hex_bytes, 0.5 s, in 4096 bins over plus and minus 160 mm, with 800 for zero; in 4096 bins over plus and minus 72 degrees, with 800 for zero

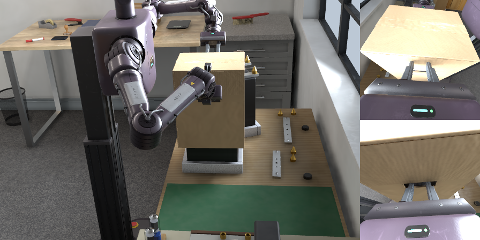R 66 719 1599, 11 58 81, 99 0 -13, 32. L 100 642 1853, -10 61 -79, -99 0 12, 32. Base. Camera 1790, -3 45 89, 100 7 0

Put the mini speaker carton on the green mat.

BB380656D800800800B58B9280454F7FD8B0809B48800800800
